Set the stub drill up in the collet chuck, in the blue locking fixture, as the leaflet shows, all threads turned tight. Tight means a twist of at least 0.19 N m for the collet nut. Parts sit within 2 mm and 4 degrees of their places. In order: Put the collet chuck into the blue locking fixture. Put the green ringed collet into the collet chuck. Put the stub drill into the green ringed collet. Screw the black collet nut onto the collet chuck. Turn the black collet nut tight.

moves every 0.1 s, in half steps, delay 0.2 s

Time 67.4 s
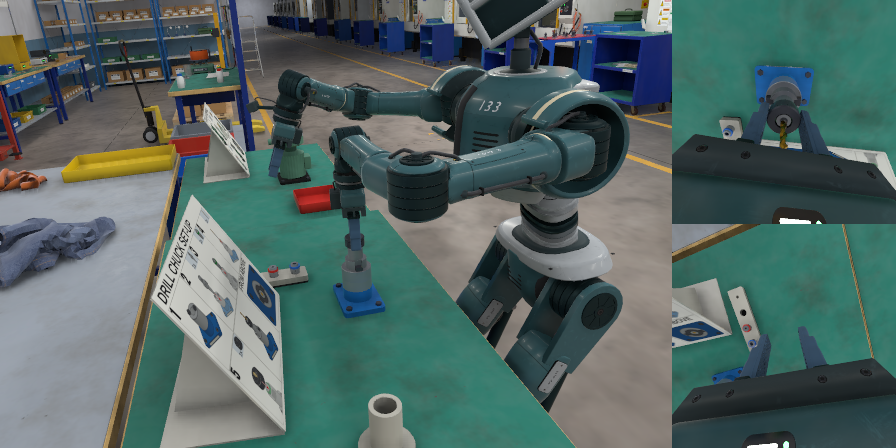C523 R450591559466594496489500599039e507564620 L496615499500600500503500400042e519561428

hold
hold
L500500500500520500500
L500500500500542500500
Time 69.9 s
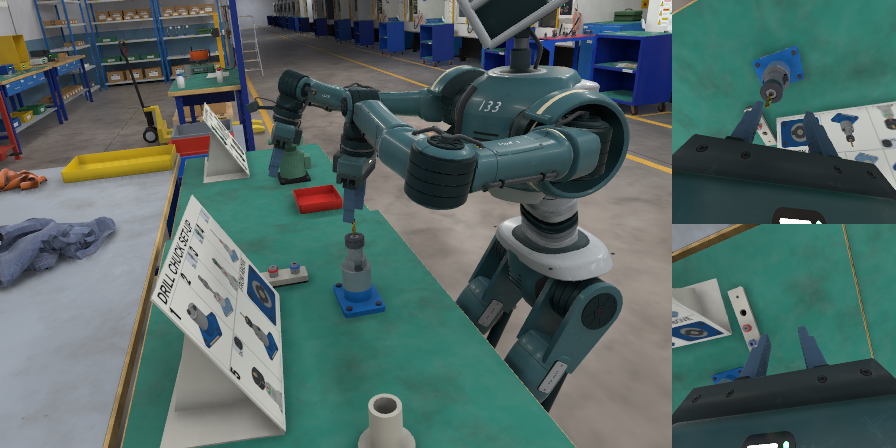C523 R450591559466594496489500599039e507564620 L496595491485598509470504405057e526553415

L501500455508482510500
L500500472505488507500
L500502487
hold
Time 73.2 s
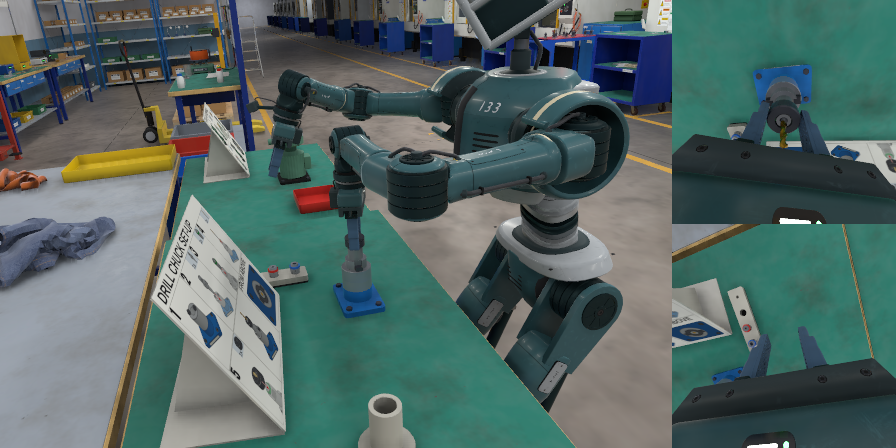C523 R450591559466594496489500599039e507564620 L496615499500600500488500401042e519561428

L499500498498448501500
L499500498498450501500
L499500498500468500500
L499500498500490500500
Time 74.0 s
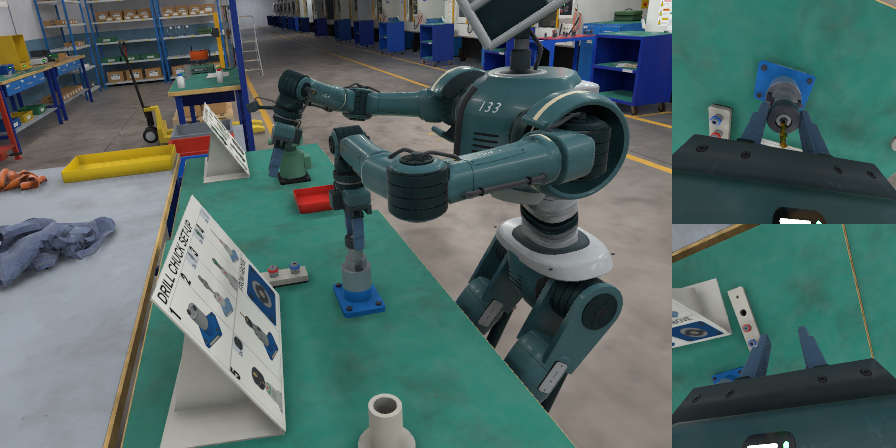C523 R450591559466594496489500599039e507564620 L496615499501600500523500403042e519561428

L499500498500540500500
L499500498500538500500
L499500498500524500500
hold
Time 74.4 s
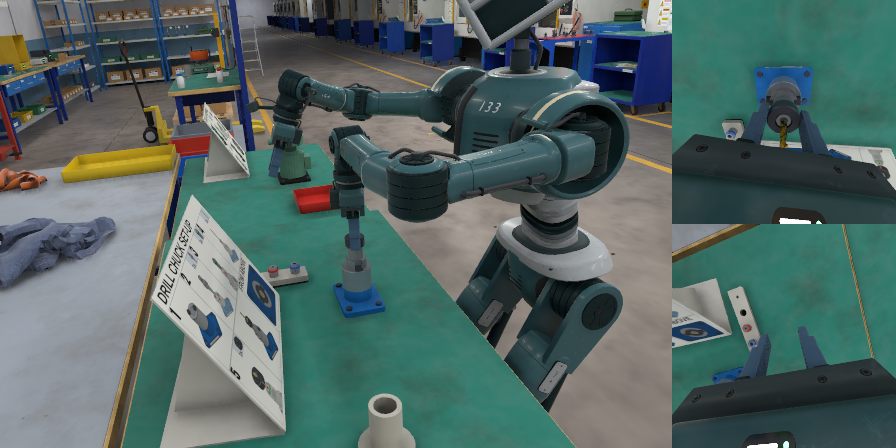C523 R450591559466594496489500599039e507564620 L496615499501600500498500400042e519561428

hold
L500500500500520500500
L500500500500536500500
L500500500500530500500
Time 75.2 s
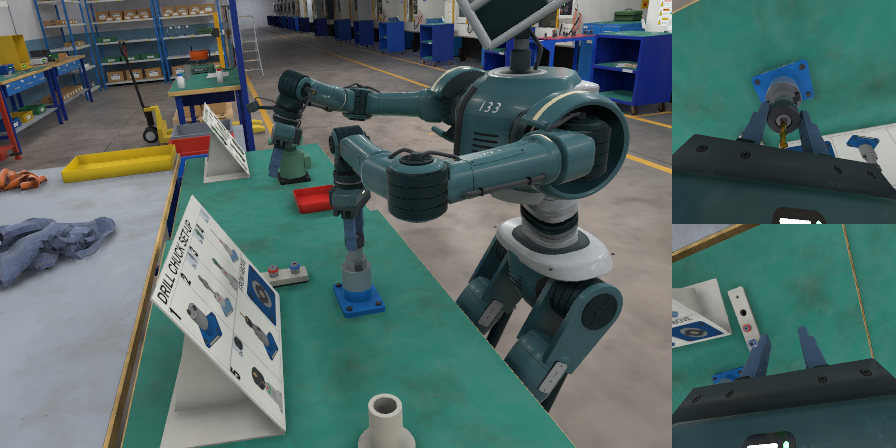C523 R450591559466594496489500599039e507564620 L496615499501600500467500406042e519561428

L500500500500536500500
L500500500500530500500
hold
hold
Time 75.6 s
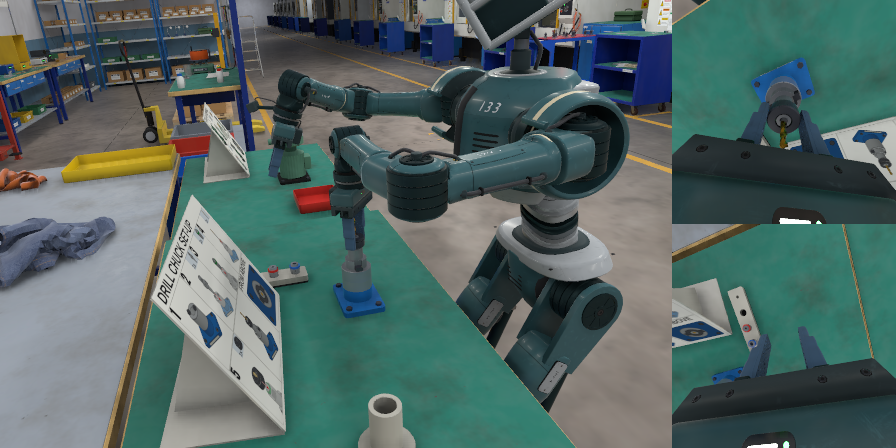C523 R450591559466594496489500599039e507564620 L496615499500600500456500410042e519561428

L500500500500504500515
hold
hold
hold
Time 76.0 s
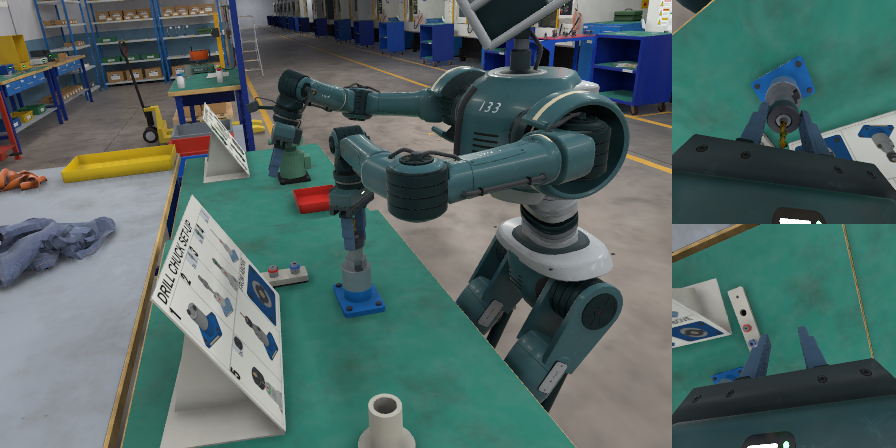C523 R450591559466594496489500599039e507564620 L496615499500600500452500412047e519561428

L500496500
L500476500
L500452500501498502500
L499436498504492505500
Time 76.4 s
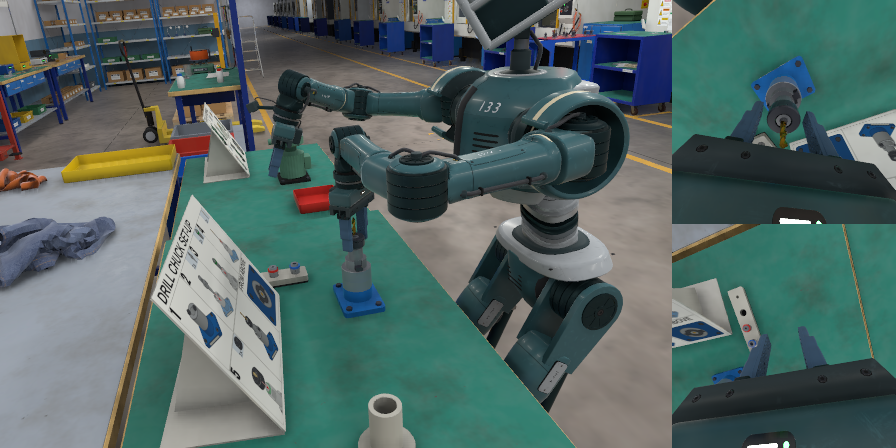C523 R450591559466594496489500599039e507564620 L496615499500600500451500413057e519561428

L497432492508482510500
L497436480511476513500
L498446467512474515500
L500462453512474515500
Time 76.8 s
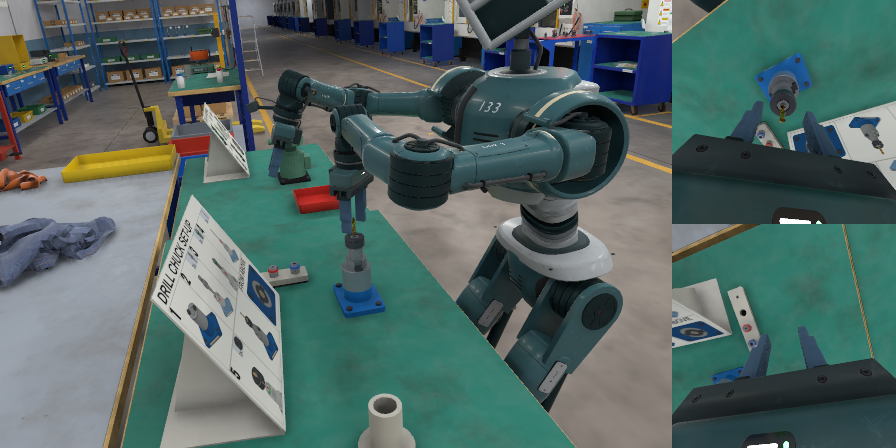C523 R450591559466594496489500599039e507564620 L496605499498600502454500411057e520555426

L501478444512472515500e544488435
L501490438512472515500e551500430
L503498439510474516500e553510434
L502500448509478514500e547510449
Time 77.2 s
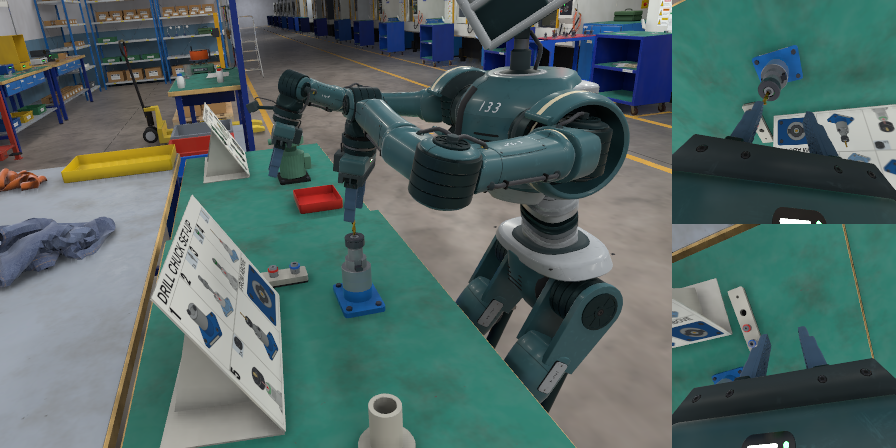C523 R450591559466594496489500599039e507564620 L496594489484598509474505403057e528552414

L501500463507484508500
L499500481503492503500
L500500494501498502500
hold
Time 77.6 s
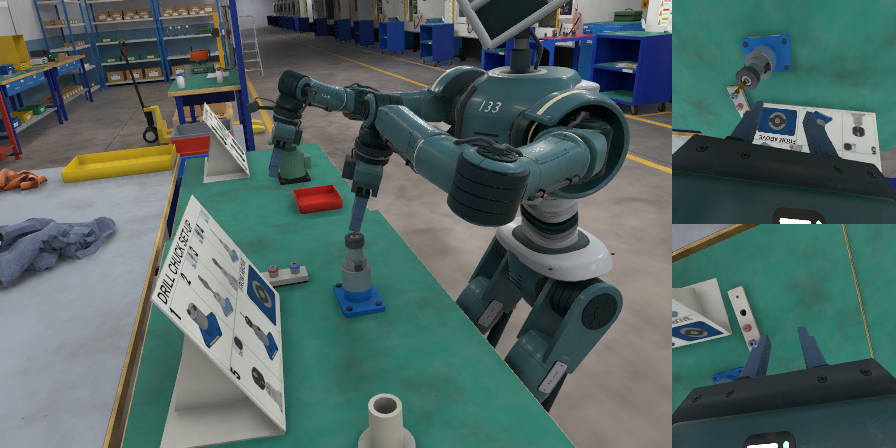C523 R450591559466594496489500599039e507564620 L497594478473595513490510401057e538554402

hold
hold
hold
hold
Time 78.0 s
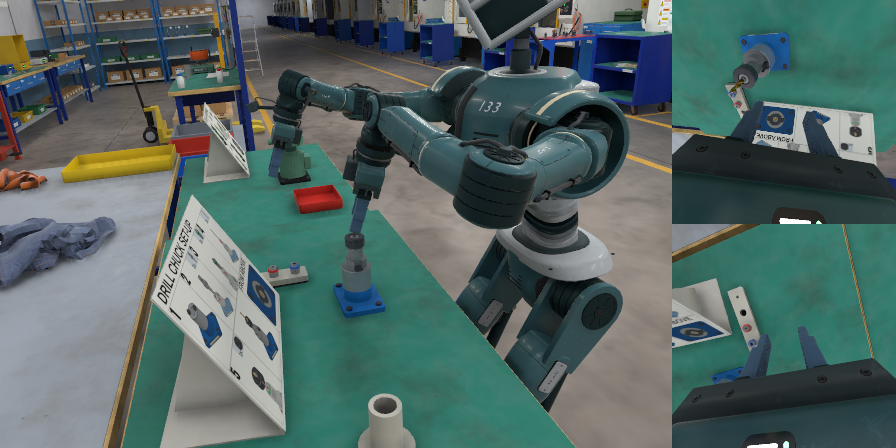C523 R450591559466594496489500599039e507564620 L497594478472595513491510401057e539554401

hold
hold
hold
hold
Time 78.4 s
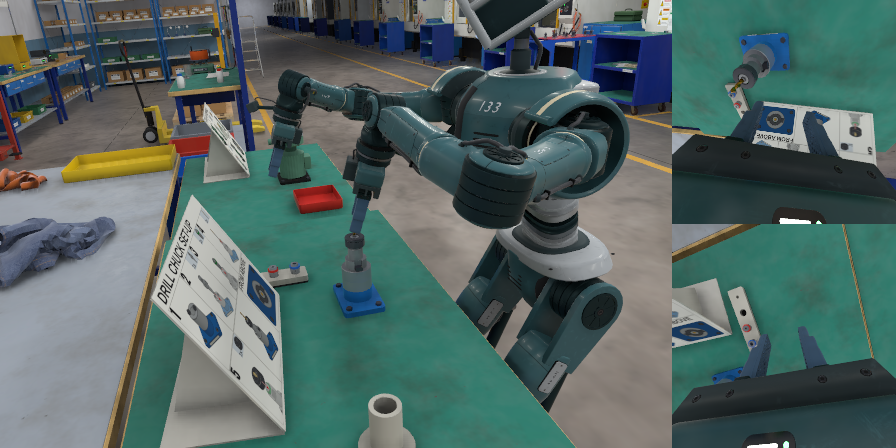C523 R450591559466594496489500599039e507564620 L497594478472595513490510401057e539554401

hold
hold
hold
hold
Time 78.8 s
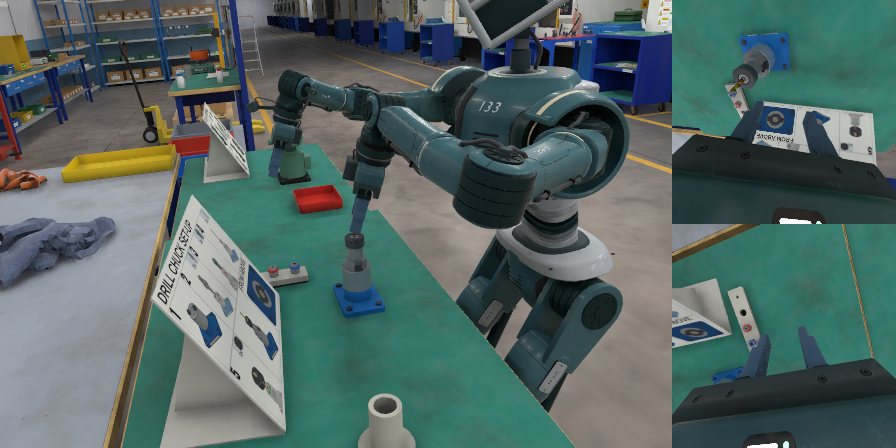C523 R450591559466594496489500599039e507564620 L497594478472595513490510401057e539554401

done
